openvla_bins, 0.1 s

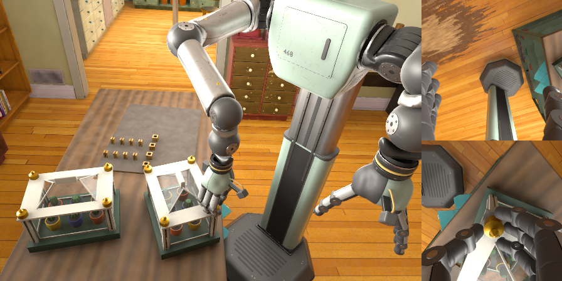R 14 185 870, -8 79 60, -67 41 -62, 24, tips 0 -19 145, 23 12 145, 0 23 148, -23 12 145. L 290 162 588, -6 79 62, -91 -30 29, 126, tips 0 76 145, 23 -74 147, 0 -74 147, -23 -74 147. Base. Camera 847, 6 -79 -61

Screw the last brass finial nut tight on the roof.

128 128 128 128 128 128 51 128 127 128 128 128 128 128 129 128 128 128 128 128 128 128 128 128 128 255 128 128 128 128 128 128 128 128 128 128 128 128 128 128 128
